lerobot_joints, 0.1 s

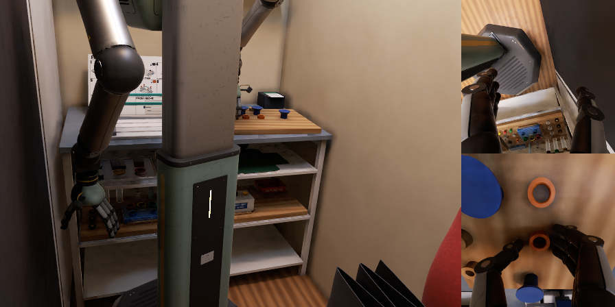R joints 75 68 -124 82 -42 0 -55, 399 -536 845, 0 -1 -100, -94 34 0, 48, tips 0 -33 144, 23 31 146, 0 33 146, -23 32 146. L joints -48 1 0 95 0 -47 -131, 75 251 671, 0 2 -100, 66 75 2, 126, tips 0 76 145, 23 -74 147, 0 -74 147, -23 -74 147. Torso joints 910. Base. Camera -929 575 1301, 71 -61 -35, -63 -78 6
{"right_j1.pos": 74.6, "right_j2.pos": 68.4, "right_j3.pos": -124.1, "right_j4.pos": 81.7, "right_j5.pos": -41.6, "right_j6.pos": 0.2, "right_j7.pos": -55.0, "right_grip.pos": 38, "right_thumb_x.pos": 0.0, "right_thumb_y.pos": -32.9, "right_thumb_z.pos": 144.4, "right_index_x.pos": 23.0, "right_index_y.pos": 31.4, "right_index_z.pos": 146.3, "right_middle_x.pos": 0.0, "right_middle_y.pos": 32.6, "right_middle_z.pos": 146.2, "right_ring_x.pos": -23.0, "right_ring_y.pos": 31.8, "right_ring_z.pos": 146.4, "left_j1.pos": -48.1, "left_j2.pos": 1.4, "left_j3.pos": 0.3, "left_j4.pos": 95.4, "left_j5.pos": 0.1, "left_j6.pos": -47.4, "left_j7.pos": -130.8, "left_grip.pos": 100, "left_thumb_x.pos": 0.0, "left_thumb_y.pos": 75.7, "left_thumb_z.pos": 144.9, "left_index_x.pos": 23.0, "left_index_y.pos": -74.1, "left_index_z.pos": 146.5, "left_middle_x.pos": 0.0, "left_middle_y.pos": -74.1, "left_middle_z.pos": 146.5, "left_ring_x.pos": -23.0, "left_ring_y.pos": -74.1, "left_ring_z.pos": 146.5, "t1.pos": 909.9, "forward.pos": 0.0, "left.pos": 0.0, "turn_left.pos": 0.0}

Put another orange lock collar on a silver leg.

{"right_j1.pos": 74.5, "right_j2.pos": 68.4, "right_j3.pos": -124.1, "right_j4.pos": 81.7, "right_j5.pos": -41.3, "right_j6.pos": 0.1, "right_j7.pos": -54.9, "right_grip.pos": 37, "right_thumb_x.pos": 0.0, "right_thumb_y.pos": -32.7, "right_thumb_z.pos": 144.3, "right_index_x.pos": 23.0, "right_index_y.pos": 31.0, "right_index_z.pos": 146.3, "right_middle_x.pos": 0.0, "right_middle_y.pos": 31.6, "right_middle_z.pos": 146.2, "right_ring_x.pos": -23.0, "right_ring_y.pos": 31.6, "right_ring_z.pos": 146.5, "left_j1.pos": -48.1, "left_j2.pos": 1.4, "left_j3.pos": 0.3, "left_j4.pos": 95.3, "left_j5.pos": 0.1, "left_j6.pos": -47.4, "left_j7.pos": -130.8, "left_grip.pos": 100, "left_thumb_x.pos": 0.0, "left_thumb_y.pos": 75.8, "left_thumb_z.pos": 144.9, "left_index_x.pos": 23.0, "left_index_y.pos": -74.1, "left_index_z.pos": 146.5, "left_middle_x.pos": 0.0, "left_middle_y.pos": -74.1, "left_middle_z.pos": 146.5, "left_ring_x.pos": -23.0, "left_ring_y.pos": -74.1, "left_ring_z.pos": 146.5, "t1.pos": 909.9, "forward.pos": -0.1, "left.pos": 0.0, "turn_left.pos": 0.0}
